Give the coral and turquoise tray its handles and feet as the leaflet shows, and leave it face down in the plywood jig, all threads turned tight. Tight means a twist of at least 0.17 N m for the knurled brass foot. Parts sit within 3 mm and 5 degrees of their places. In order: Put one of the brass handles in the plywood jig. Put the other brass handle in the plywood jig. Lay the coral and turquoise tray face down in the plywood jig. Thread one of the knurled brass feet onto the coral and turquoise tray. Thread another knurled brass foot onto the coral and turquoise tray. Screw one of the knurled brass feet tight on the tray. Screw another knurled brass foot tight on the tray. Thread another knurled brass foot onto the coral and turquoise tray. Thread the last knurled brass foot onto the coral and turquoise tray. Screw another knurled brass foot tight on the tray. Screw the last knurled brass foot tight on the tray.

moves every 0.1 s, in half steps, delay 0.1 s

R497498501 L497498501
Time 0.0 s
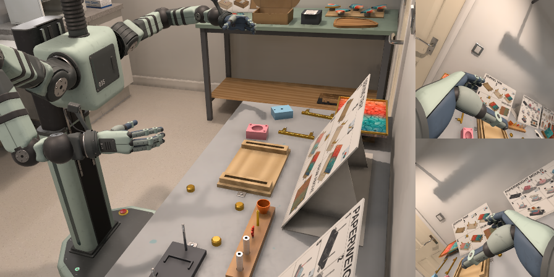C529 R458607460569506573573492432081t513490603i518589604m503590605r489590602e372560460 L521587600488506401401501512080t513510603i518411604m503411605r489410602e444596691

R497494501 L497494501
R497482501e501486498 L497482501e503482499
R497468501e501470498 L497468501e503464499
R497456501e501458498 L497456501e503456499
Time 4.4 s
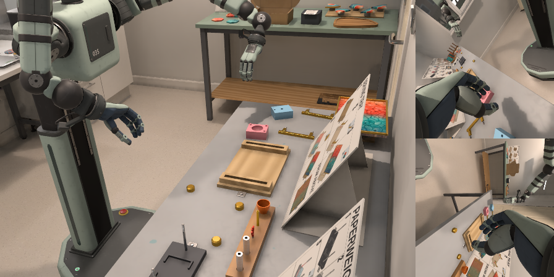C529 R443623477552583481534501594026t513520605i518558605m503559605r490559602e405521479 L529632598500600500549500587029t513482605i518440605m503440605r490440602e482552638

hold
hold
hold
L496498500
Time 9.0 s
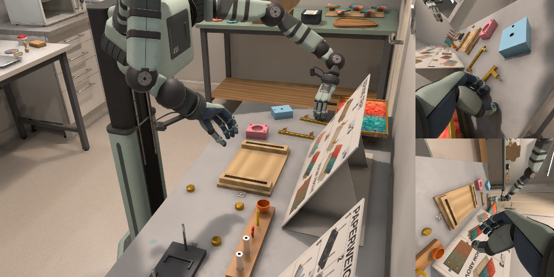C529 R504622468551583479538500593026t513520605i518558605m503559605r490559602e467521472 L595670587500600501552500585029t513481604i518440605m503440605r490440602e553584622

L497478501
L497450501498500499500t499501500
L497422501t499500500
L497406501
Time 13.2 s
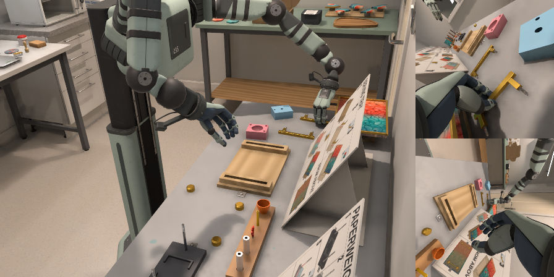C529 R505622468551583479538500593026t513520605i518558605m503559605r490559602e467521472 L591670575500600500553500585005t513473605i517455606m503456605r490457602e553581616

L495480502
R497500503 L495454502m501505498
R497502503 L496420499499498502500
R497502503 L492404493502492505500
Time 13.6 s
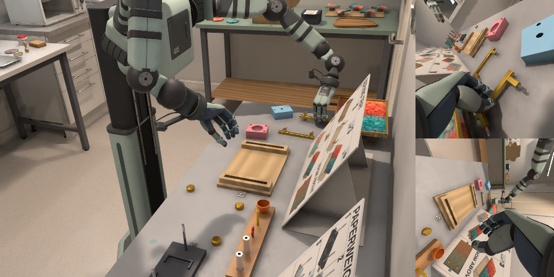C529 R505623468551583479538500593026t513520605i518558605m503559605r490559602e467521472 L591664575500600500553500585005t513473605i519455606m503456606r489457602e554572618

R497502503 L481416476508478518500
L469440458512462530500
R497502501 L463454450513454535500e497480507
R499502502 L463458450514452535500e498488510
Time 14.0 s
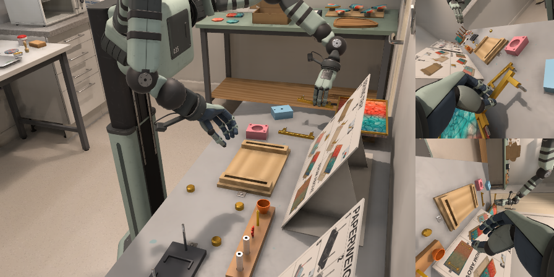C529 R504623469551583479538500593026t513520605i518558605m503559605r490559602e467521471 L587649570487599503538502593005t513473605i519455606m504456606r489457602e553562618

R499502504 L463466452514454537500e501500503
R497502503 L463474452516454538500
L463482452516454538500
R497502501 L463488452515456540500t500481494i497512495m500506497r501502499
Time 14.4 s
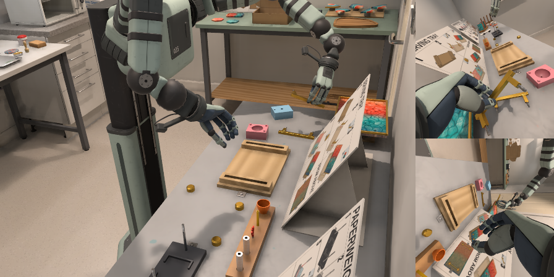C529 R504624469551583479538500593026t513520605i518558605m503559605r490559602e468522471 L577641557455589503499495600005t513473605i519455606m504456606r489457602e553561620

R499502504 L462492454517458541500
R499502504 L462492454517458539500
L462494454519458541500
R497502503 L462498454519460541500
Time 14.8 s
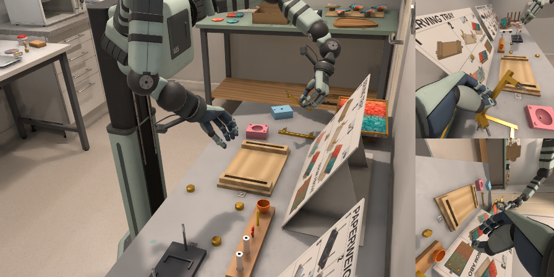C529 R505625469551583479538500593026t513520605i518558605m503559605r490559602e468522471 L568639546430572494470478593005t513473605i517455606m503456606r490458602e553565619

L460500453520460542500
R499502502 L459502455520460542500
R499502502 L461504455520462542500t500481493r500501500
R497502503 L461506455522462543500
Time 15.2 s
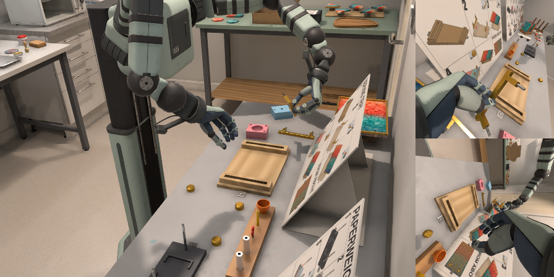C529 R505625469551583479538500593026t513520605i518558605m503559605r490559602e468523470 L559639535415548480456453576005t513473605i517455606m503456606r490458602e554570617

R497502503 L459508455524462543500
L457508456524464543500
R499500504 L457504456524466543500
R499502504 L457500456524466543500
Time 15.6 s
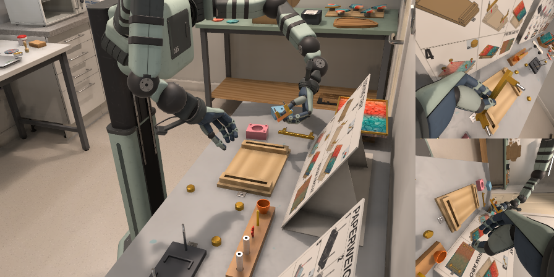C529 R504626469551583479538500593026t513520605i518558605m503559605r490559602e468523470 L551640524411524461458426553004t513472605i517455606m503456606r490457602e554577613

L456496453527466542500
R497502503 L456494453529468543500
L455494455528468545500
R499502504 L455494455528468545500
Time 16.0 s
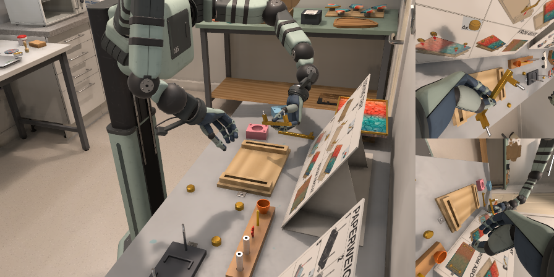C529 R504627470551583479538500593026t513520605i518558605m503559605r490559602e468524469 L542639513418505442475407527004t513472605i517455606m503456606r490457602e553583609

L455490455529470543500
R499502504 L456490453531470542500
L454490453532470544500
R499502504 L454488453532472544500e484530462
